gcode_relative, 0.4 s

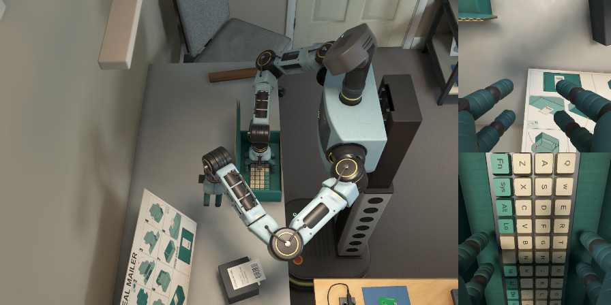R 324 -52 842, 0 -1 -100, 100 -2 0, 90, tips 19 -53 131, 19 54 132, -19 53 131, -19 -53 132. L 487 204 1070, 14 -1 -99, 1 100 -1, 41, tips 18 29 131, 19 -29 131, -19 -29 131, -19 29 131. Base. Camera 355 916 2409, 5 -55 -83, -100 -2 -5

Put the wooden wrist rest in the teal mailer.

T1 G91 G1 X-11.6 Y-40.8 Z57.6 A0.2 B-0.1 C3.8 S106.9
T1 M100 (thumb) 0.0 -3.6 0.0
T1 M100 (index) 0.0 2.0 0.0
T1 M100 (middle) 0.0 2.9 0.0
T1 M100 (ring) 0.0 -1.9 0.0
T2 G91 G1 X0.2 Y0.4 Z-0.1 A0.0 B0.0 C0.0 S41.4
